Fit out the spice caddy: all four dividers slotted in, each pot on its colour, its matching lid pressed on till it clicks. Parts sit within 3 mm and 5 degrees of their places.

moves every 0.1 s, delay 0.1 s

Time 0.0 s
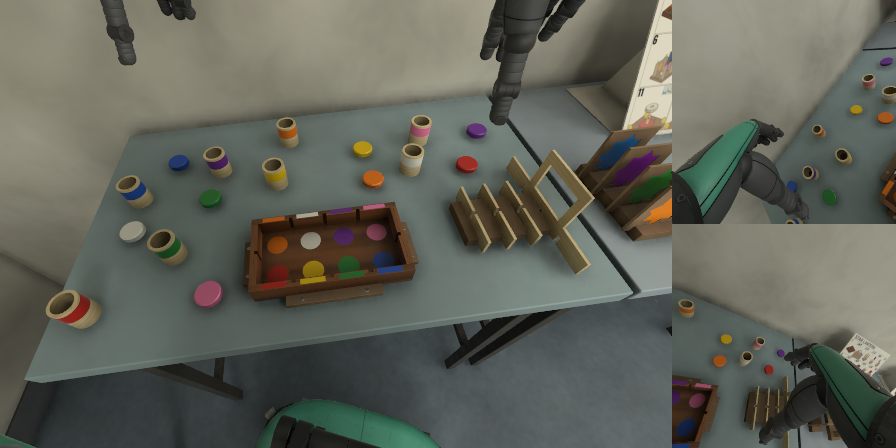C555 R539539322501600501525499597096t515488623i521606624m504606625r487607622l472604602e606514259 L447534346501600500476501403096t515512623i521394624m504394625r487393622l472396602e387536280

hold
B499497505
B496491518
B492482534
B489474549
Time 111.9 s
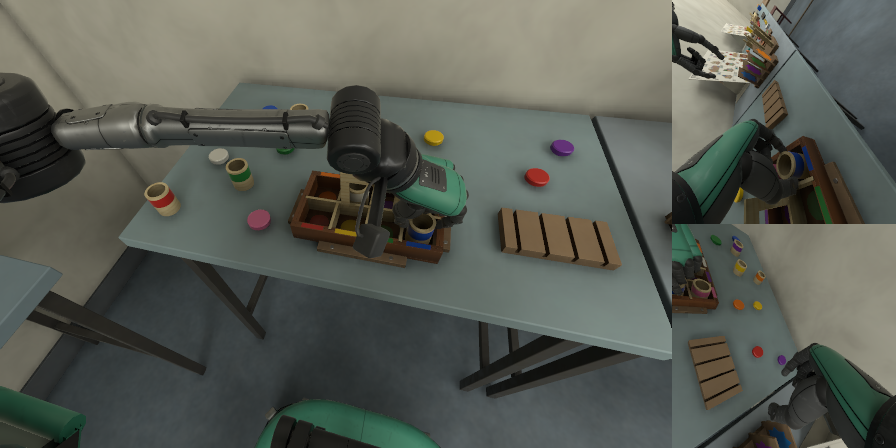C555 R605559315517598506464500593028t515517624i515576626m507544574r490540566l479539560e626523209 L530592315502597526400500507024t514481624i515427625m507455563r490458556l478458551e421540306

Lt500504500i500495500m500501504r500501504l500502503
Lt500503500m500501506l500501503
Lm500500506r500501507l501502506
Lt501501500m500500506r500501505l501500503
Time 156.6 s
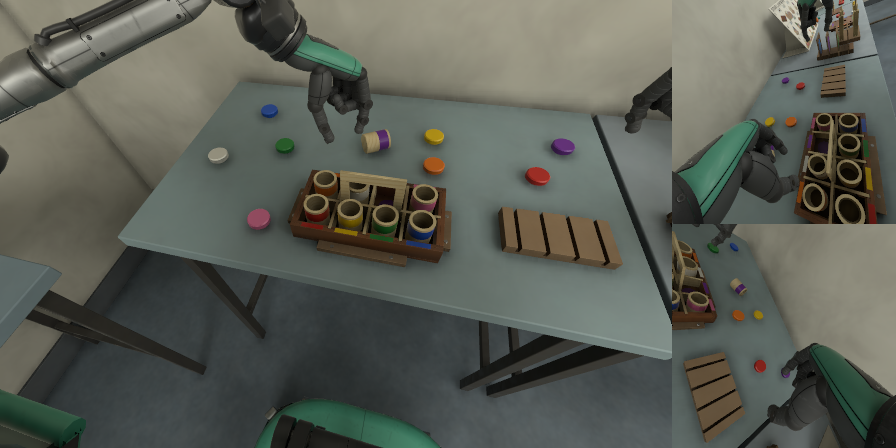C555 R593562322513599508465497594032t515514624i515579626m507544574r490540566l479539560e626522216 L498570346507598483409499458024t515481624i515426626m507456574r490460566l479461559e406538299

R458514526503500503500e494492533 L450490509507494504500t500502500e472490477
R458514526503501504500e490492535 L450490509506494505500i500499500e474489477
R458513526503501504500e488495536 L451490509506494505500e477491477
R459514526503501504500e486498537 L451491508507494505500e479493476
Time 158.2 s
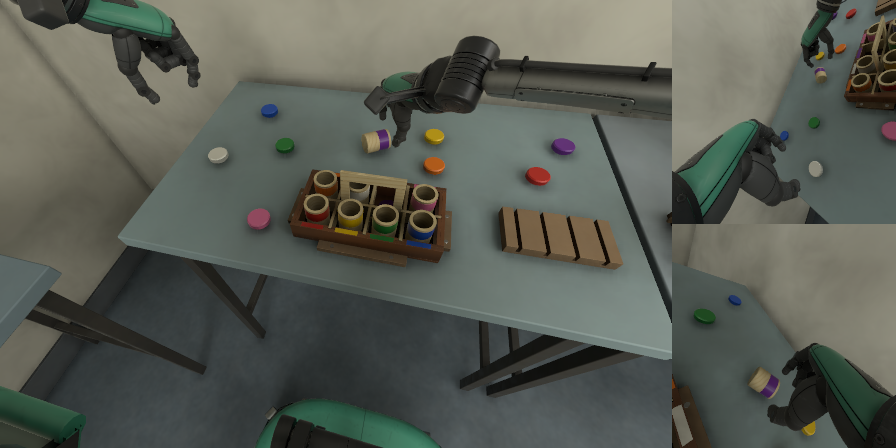C555 R520588368493597523470476593033t515514624i515579626m507544574r490540566l479539560e590528274 L436558358489599513424500435030t515484624i515422625m507456574r490460566l479461559e379529268

R493509506502500501500
R499504502501500501500
hold
hold
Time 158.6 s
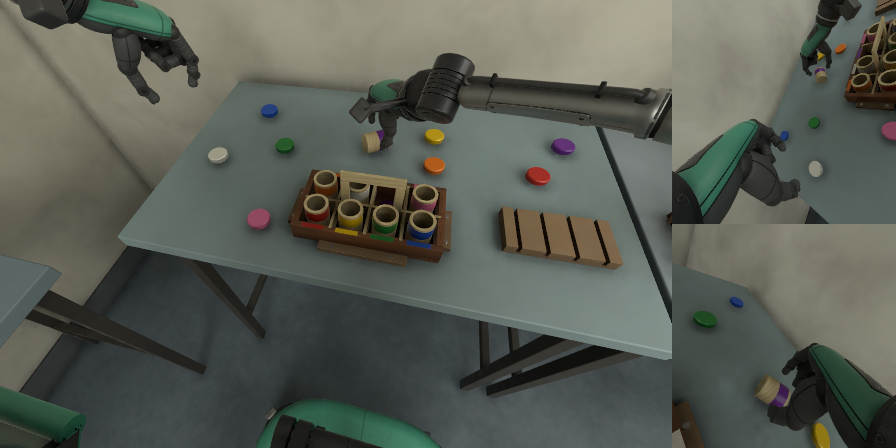C555 R517592371492597524471474592033t515514624i515579626m507544574r490540566l479539560e585532276 L436558358489599513424500435030t515484624i515422625m507456574r490460566l479461559e379529268

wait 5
R500503500
R500507500500501500500
R500511502
R499514503
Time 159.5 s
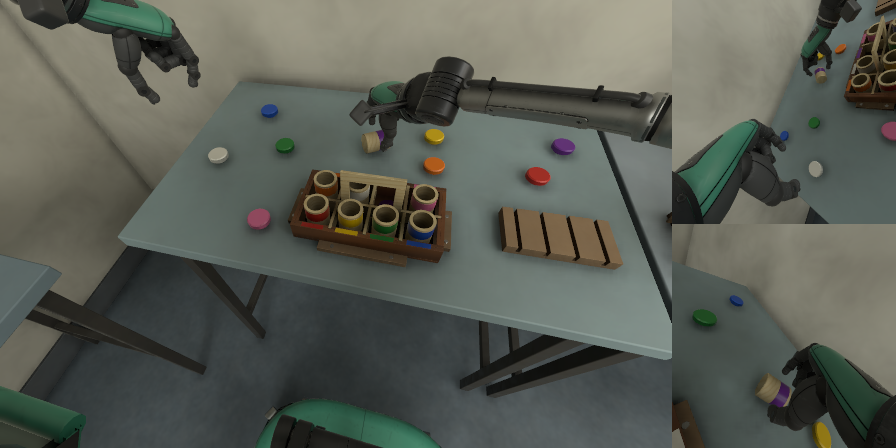C555 R517594371492597525472474592033t515514624i515579626m507544574r490540566l479539560e585533276 L436558358489599513424500435030t515484624i515422625m507456574r490460566l479461559e379529268

R499512502
R499507502
hold
R500500500
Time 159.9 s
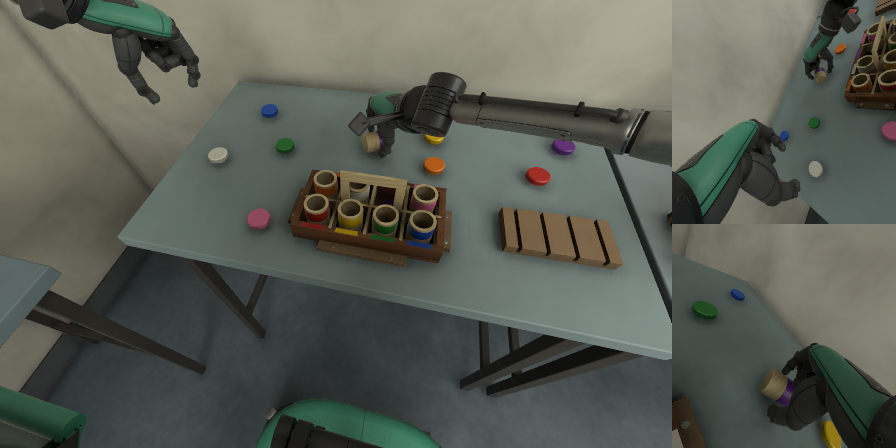C555 R517598372492597524472474592033t515514624i515579626m507544574r490540566l479539560e583536277 L436558358489599513424500435030t515484624i515422625m507456574r490460566l479461559e379529268

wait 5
Rt501506500i500495500
hold
Ri500494500
Rt500504500i500494500
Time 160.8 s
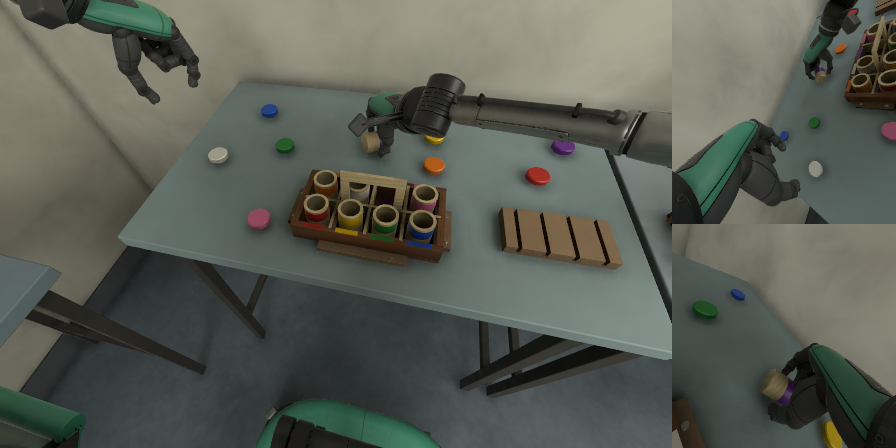C555 R517599372492597525472474592027t515518624i515576626m507544574r490540566l479539560e583537277 L436558358489599513424500435030t515484624i515422625m507456574r490460566l479461559e379529268

Rt500504500i500494500
Rt500499500i500498500
Rt500505499i500493498m500500499r500500499l500500499
Rt500510498i501488497m500500497r500500497l500500498
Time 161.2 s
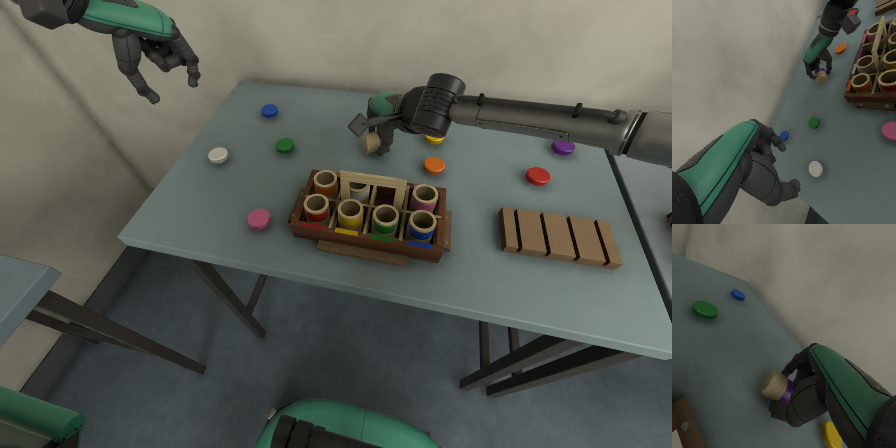C555 R517599372492597525472474592023t515520625i515572626m507544574r490540566l479539560e583537277 L436558358489599513424500435030t515484624i515422625m507456574r490460566l479461559e379529268

Rt501515497i502486496l501500497
Rt501515497i502487497m500500497r500500497
R500498500t501516497i502486497m500500497r500500497l501501497
R500494500t501515497m500500497
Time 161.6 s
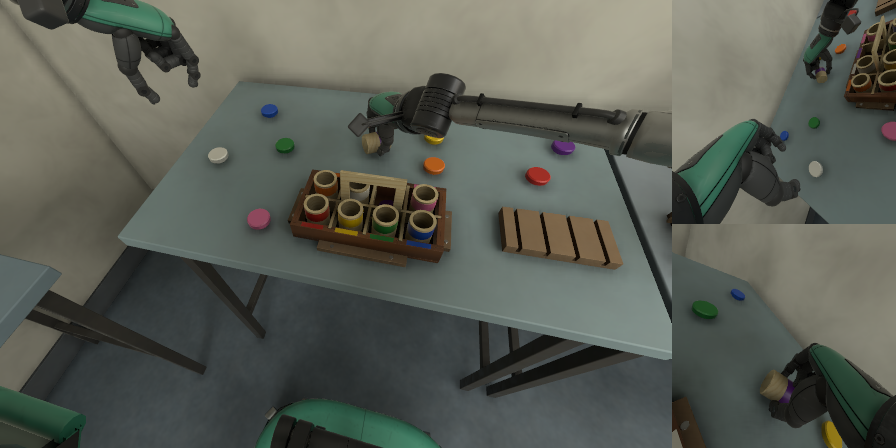C555 R517599372492597525472474592021t515521624i515570625m507544571r490540563l479539557e583537277 L436558358489599513424500435030t515484624i515422625m507456574r490460566l479461559e379529268

R500487499m500500497r500500497l500500498e502490500
R500480499m500500497r500500497l500500498e502486500
R500477499e502486500
R500479500m500500497r500501497l500501498
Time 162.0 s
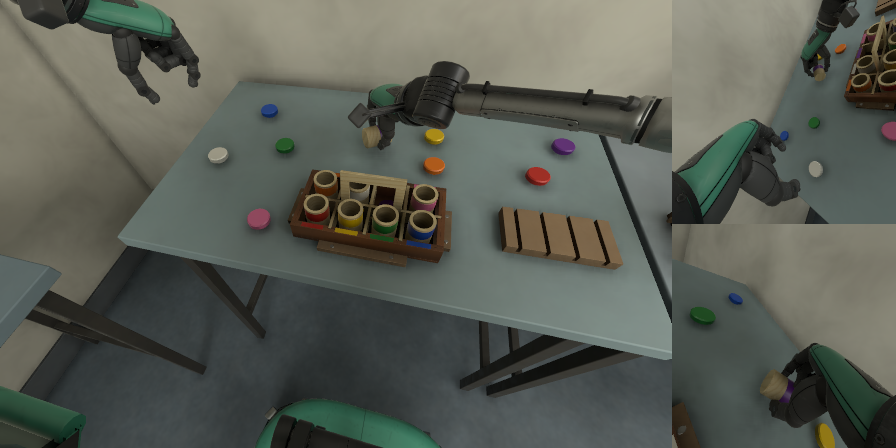C555 R517594372492597525472474592021t515521624i515571625m507544568r491540560l479539554e584533277 L436558358489599513424500435030t515484624i515422625m507456574r490460566l479461559e379529268

R500486500
Rm500500497r499501498l500501498
R500498500
hold
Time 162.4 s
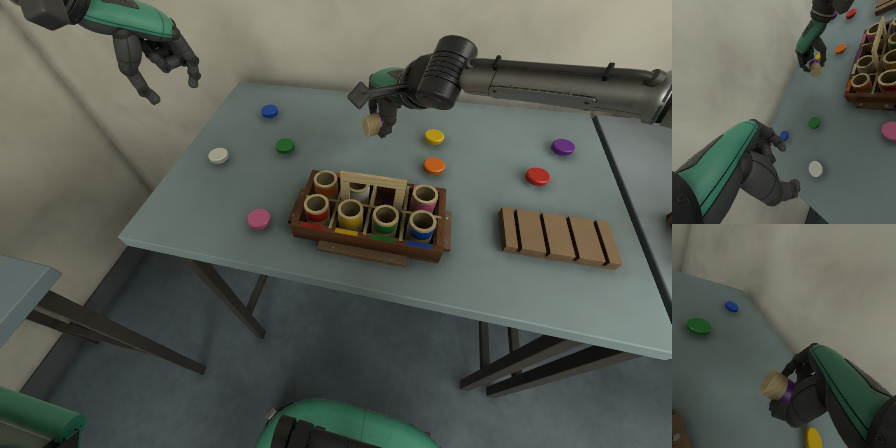C555 R517588372492597525472474592021t515521624i515571625m507544564r490541557l479540552e585530277 L436558358489599513424500435030t515484624i515422625m507456574r490460566l479461559e379529268

Rm500501499r500502499l500501499
hold
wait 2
R500499499502499499500 L505498500500502500500t500503500i500497500
R500497497504496498500 L512496500499505499500
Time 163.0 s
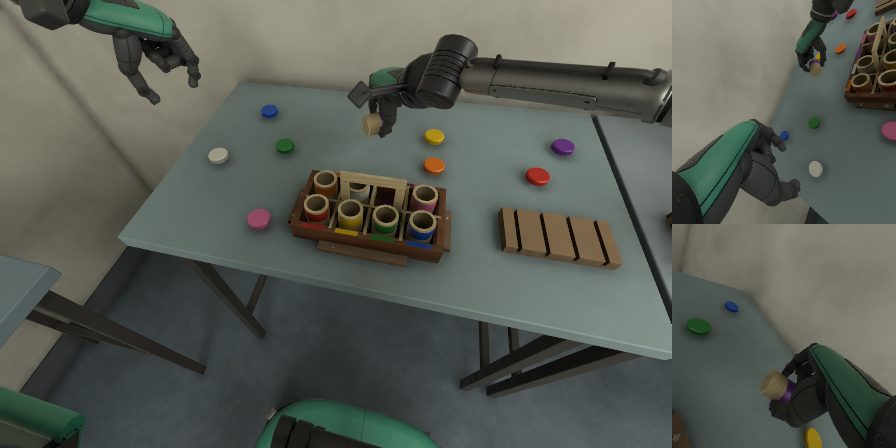C555 R517587372492597525472474592022t515521624i515571625m507545563r490543556l478542551e585530277 L436558358489599513424500435030t515484624i515422625m507456574r490460566l479461559e379529268

R500495496506494496500 L521493500497508497500
R500492495508492495500 L529491500496511496500
R500491494509489494500 L535490500495514495500
R500490493511487494500 L538489500495515494500
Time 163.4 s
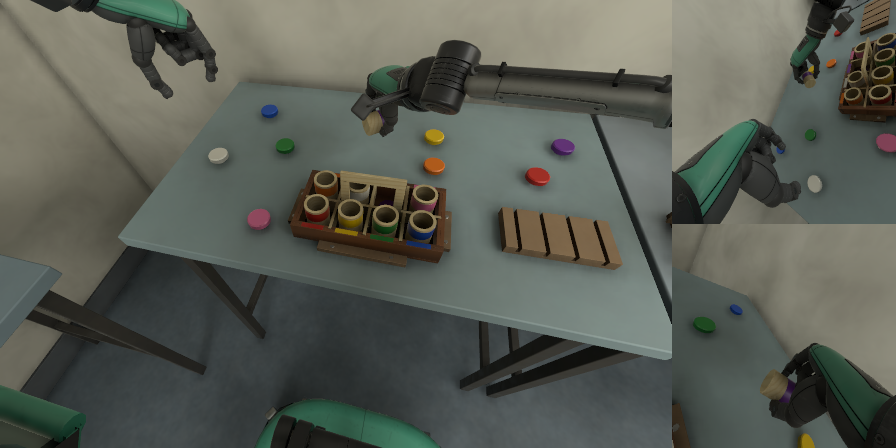C555 R517585371495594533463468587022t515521624i515571625m507545563r490543556l478542551e588529275 L444556358494599510417501444034t515487624i515419625m507456574r490460566l479461559e382530274

R499490493512487494500 L539488501495515494500e519499527
R500490493511487493500 L539488501495515494500
R500490493511487493500 L539488501495515494500
R500490492512487494500 L539488501495515494500
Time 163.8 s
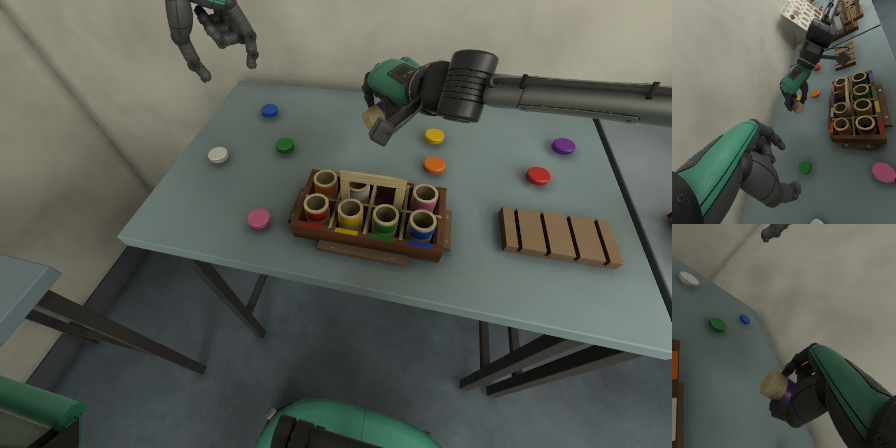C555 R517580369497588547443460572022t515521624i515571625m507545563r490543556l478542551e593529272 L461550358504600502407505464034t515487624i515419625m507456574r490460566l479461559e391530286

R500490492512487494500 L539488501495515494500
R501490493512488493500 L539489500494515494500
R501490494511488493500 L539489500494515494500
R500490493511487493500 L539488501495515494500
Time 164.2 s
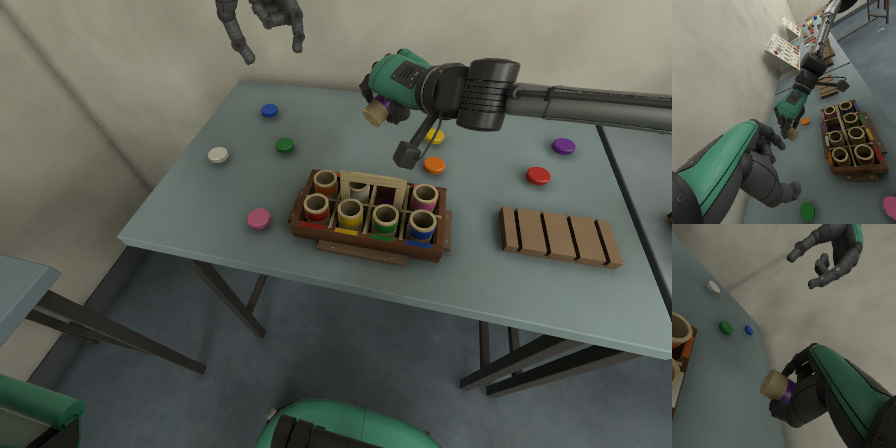C555 R517576366495578562427455551022t515521624i515571625m507545563r490543556l478542551e598529268 L479546358512599492402511486034t515487624i515419625m507456574r490460566l479461559e404530298

R501489493512487494500 L540488501495515495500
R500490493512487494500 L540489501495515495500e545491518
R501491494511487493500 L540489501495515494500
R501490493511487493500 L538489502496514494500
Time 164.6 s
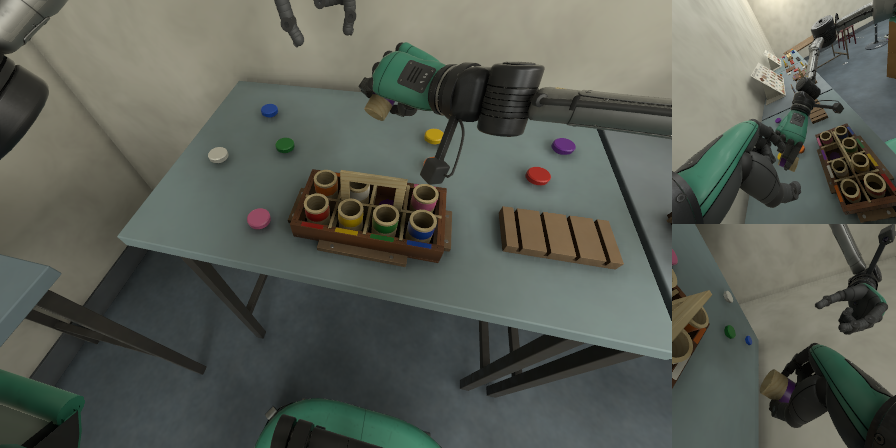C555 R517571363489567573414456528022t515521624i515571625m507545563r490543556l478542551e602529265 L496541358517597480402519508034t515487624i515419625m507456574r490460566l479461559e423528307

R501490493512487494500 L532491501496512495500
R500490494512487494500 L524493500497509497500
R500490494511487493500 L514496500498505498500
R500490494511487493500 L506497500
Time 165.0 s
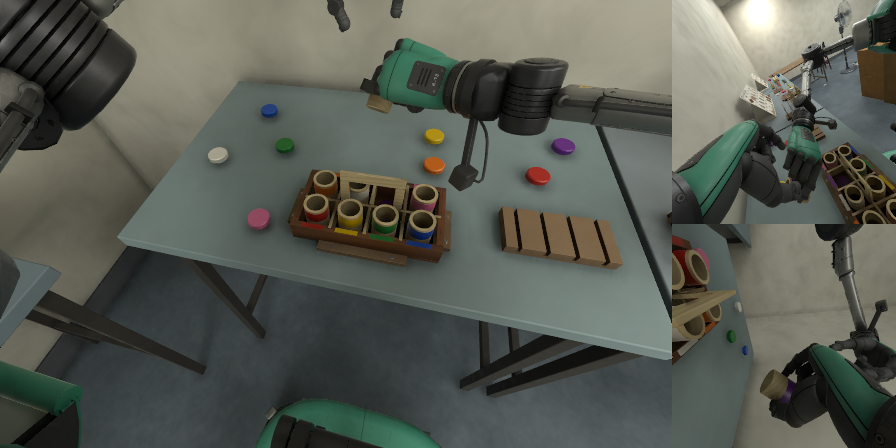C555 R517567361481555581407463503022t515521624i515571625m507545563r490543556l478542551e605529263 L511537358519594471407527524034t515487624i515419625m507456574r490460566l479461559e444524311

R501490494512487493500
R501490494512487493500t502514497 L499499500500500500500
R501489494511487494500
R501489494511487494500
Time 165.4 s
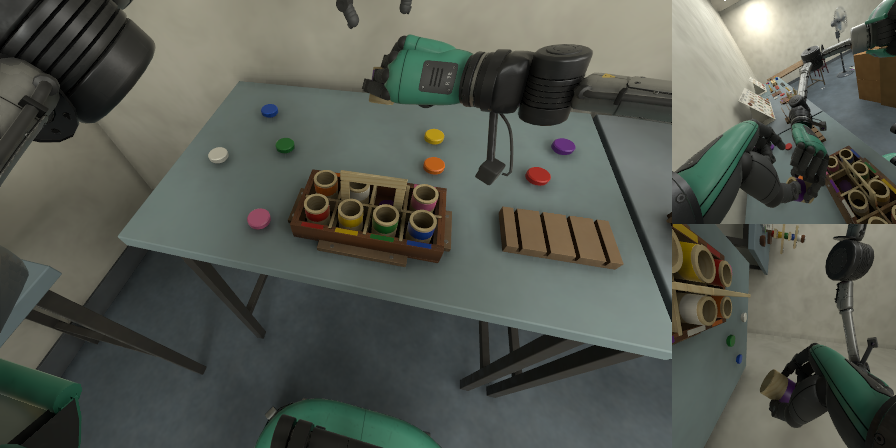C555 R517562358470543585405475479022t515521624i515571625m507545563r490543556l478542551e607528261 L512536358520593470407528525034t515487624i515419625m507456574r490460566l479461559e448523311

R501490495512488493500 L500500500
R501490495512488493500
R501490495511487493500
R501490495511487493500
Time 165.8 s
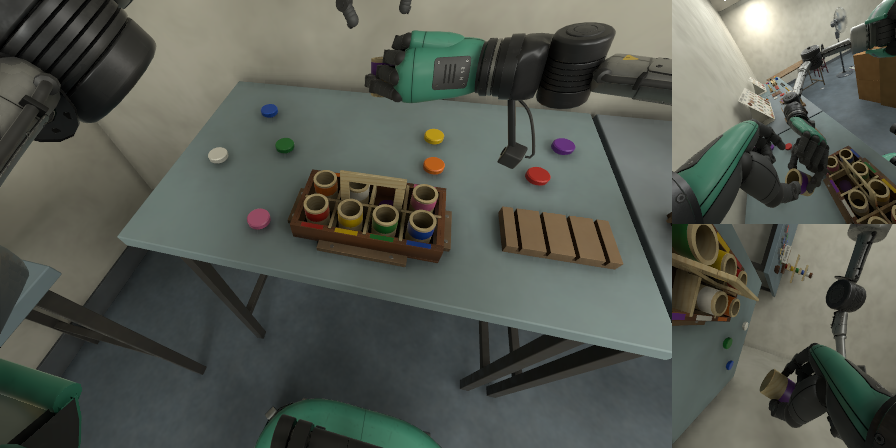C555 R517557356457532585410490458021t516522624i515570625m507545563r490543556l478542551e607527260 L512536358520593470407528525034t515487624i515419625m507456574r490460566l479461559e448523311

R501489495512487494500
R501489495511487494500
R500492496509490494500
R500494497507493496500
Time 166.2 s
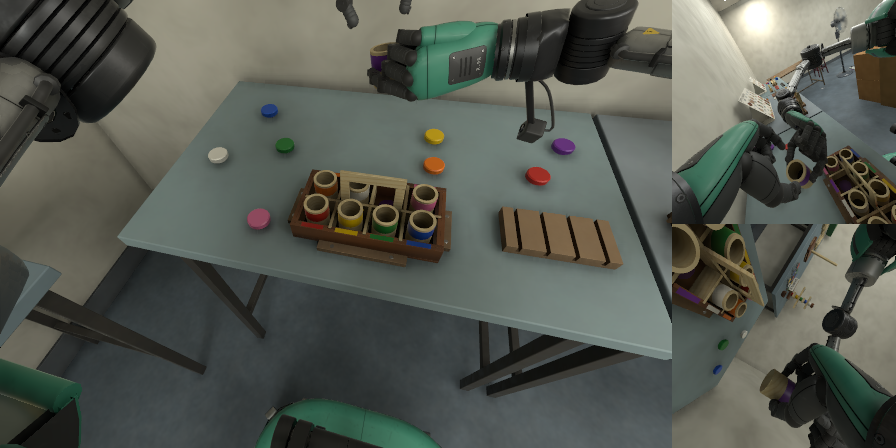C555 R517552353444522579420508441021t516522624i515570625m507545563r490543556l478542551e606525261 L512536358520593470407528525034t515487624i515419625m507456574r490460566l479461559e448523311

R500496498504496498500
R500498499501498499500
hold
R500500500500500500500
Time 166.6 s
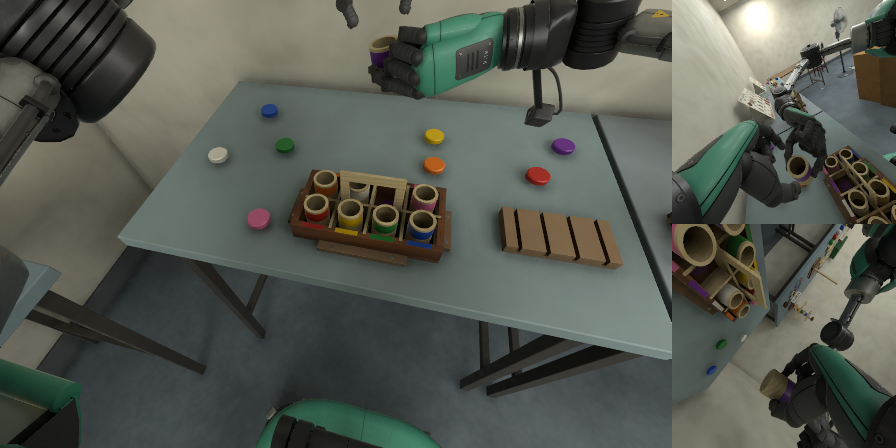C555 R517551353439520577425515436021t516522624i515570625m507545563r490543556l478542551e606524261 L512536358520593470407528525034t515487624i515419625m507456574r490460566l479461559e448523311

hold
hold
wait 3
L502503498500501503500
L504507497500502506500
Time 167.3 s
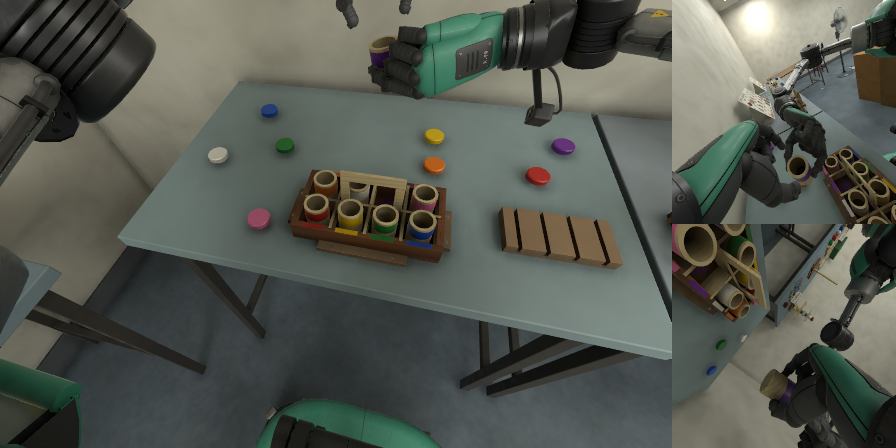C555 R517551353439520577425515436021t516522624i515570625m507545563r490543556l478542551e606525261 L512536358519593470407528525034t515487624i515419625m507456574r490460566l479461559e448523311

L505509496
L504511496
L502512496
L501512496
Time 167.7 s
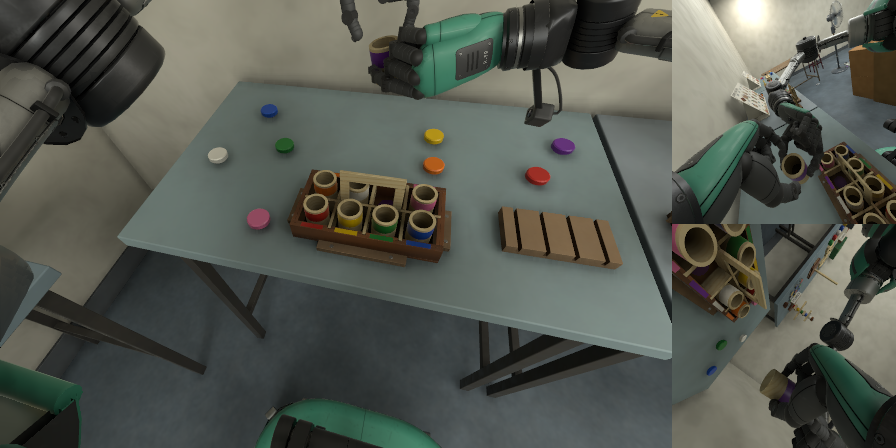C555 R517551353439520577425515436021t516522624i515570625m507545563r490543556l478542551e606525261 L514541356514594469406523527034t515487624i515419625m507456574r490460566l479461559e449524311

L501509496
L502506497
hold
hold
